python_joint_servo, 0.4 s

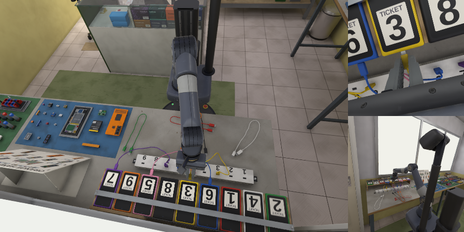R joints -11 45 59 -4 56 14, 682 104 112, 34 0 -94, -2 -100 -1, 12. Torso joints 463. Base. Camera 891 130 908, -52 -14 -84, -14 99 -8
arm.servo_j([-0.188, 0.791, 1.036, -0.077, 0.973, 0.244])
arm.gripper.move(0.012)
torso.move(0.463)
base.move(0.000, 0.000, 0.000)

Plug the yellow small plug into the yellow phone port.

arm.servo_j([-0.183, 0.825, 0.979, -0.075, 0.994, 0.237])
arm.gripper.move(0.000)
